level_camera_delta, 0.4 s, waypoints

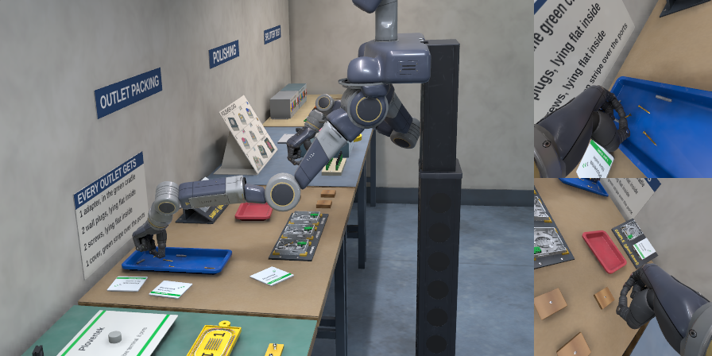R 88 630 2309, 0 100 1, -95 0 -31, 0, tips 17 39 106, 19 51 108, 6 43 69, -10 41 61, -21 40 55. L -346 730 1747, 0 100 0, 67 0 -74, 0, tips 18 -38 106, 19 -52 108, 6 -44 65, -10 -42 57, -21 -41 52. Base. Camera 756, -1 28 96, 100 4 0

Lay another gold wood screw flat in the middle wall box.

R500500500t501502498i500499499m500500500r500500500l500500500 L570480540504506502500t501496498i501503498m500500500r500500500l500500500 B500500500
